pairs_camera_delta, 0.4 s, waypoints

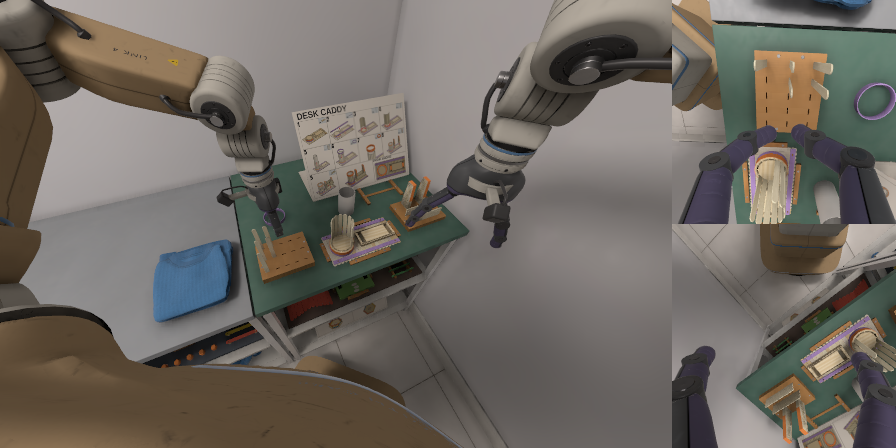R 211 12 406, 0 64 77, -95 -24 21, 126, tips 0 -74 146, 0 74 147. L -148 6 553, 1 64 77, -46 -68 57, 13, tips 0 15 146, 0 -15 147. Base. Head 19 50. Camera 587, 0 -64 -77

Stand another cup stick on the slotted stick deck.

R: position x=+0 y=+0 z=+0 rotation rx=+0.0 ry=+0.0 rz=+0.0 index index_x=+0 index_y=+0 index_z=+0 | L: position x=-33 y=+27 z=+25 rotation rx=-0.1 ry=+2.7 rz=+4.0 grip=-1 thumb thumb_x=+0 thumb_y=+1 thumb_z=+0 index index_x=+0 index_y=+0 index_z=+0 | base forward=+0 left=+0 turn_left=+0.0 | head pan=+0.1 tilt=+0.0
